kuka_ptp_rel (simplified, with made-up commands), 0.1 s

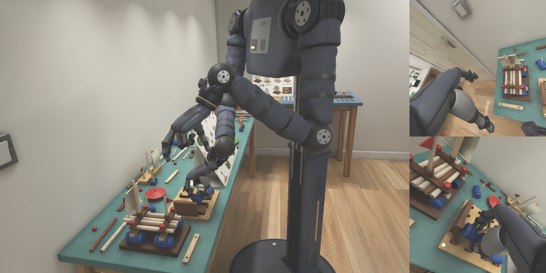R joints 17 -4 -69 69 -22 -87 105, 401 35 75, 1 0 -100, 82 -58 1, 28, tips 15 24 124, 23 66 126, 6 67 125, -10 43 56, -22 42 51. L joints 6 14 -9 127 7 -94 16, 466 205 328, 0 0 -100, -100 0 0, 96, tips 15 12 123, 24 -105 124, 6 -106 125, -10 -40 66, -22 -39 60. Torso joints 920. Base. Camera 637 893 620, -29 -90 -33, -94 33 -7

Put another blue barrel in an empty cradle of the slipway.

R: PTP_REL {A1 0.36, A2 -0.36, A3 -0.72, A4 -1.06, A5 0.32, A6 0.20, A7 0.80}
R: GRIP(13.0)
L: PTP_REL {A1 -0.07, A2 0.05, A3 0.10, A4 0.10, A5 0.10, A6 0.00, A7 -0.02}
